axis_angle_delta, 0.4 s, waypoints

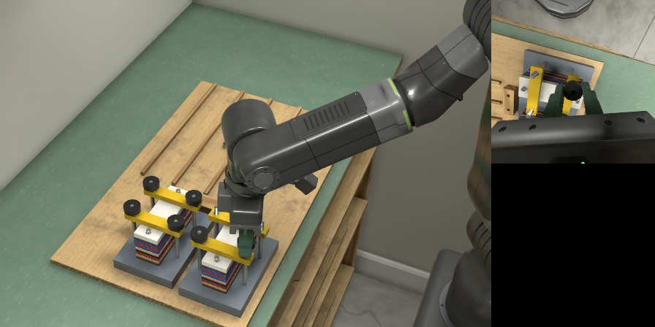R 452 185 144, 0 0 -100, -35 94 0, 28. Base. Camera 153 911 1008, 29 -69 -66, -91 -41 3

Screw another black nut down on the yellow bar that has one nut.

position: 0.0 0.0 -1.5; rotation: -0.07 0.07 -1.00 1.8; gripper: 1.7
base: 0.0 0.0 0.0
